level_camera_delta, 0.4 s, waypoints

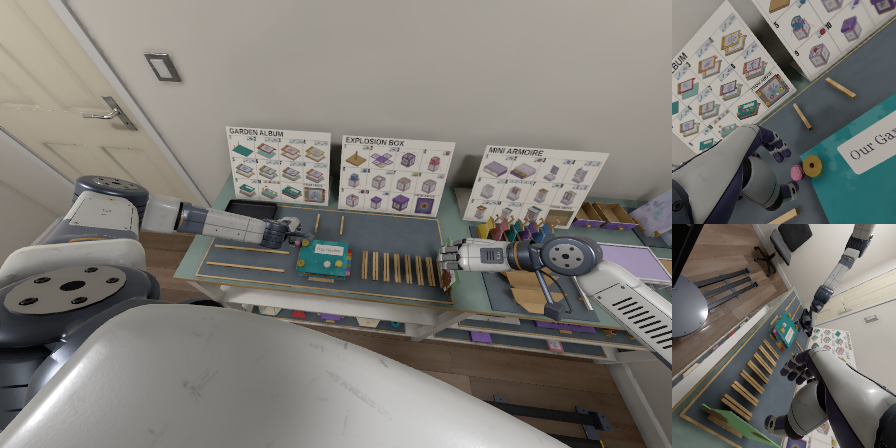R 326 548 251, 6 93 35, -99 2 11, 60, tips 15 9 125, 21 84 125, 4 84 125, -12 85 122, -27 87 109. L -151 718 437, 0 100 0, -11 0 -99, 34, tips 15 -23 124, 23 -72 126, 7 -72 125, -10 -40 66, -21 -39 60. Base. Head 21 55. Camera 770, 0 82 57, 100 0 0

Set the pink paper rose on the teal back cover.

R499500500500500500499t500500500i500500500m500500500r500500500l500500500 L501526499500500500501t500500500i500500500r500500500l500500500
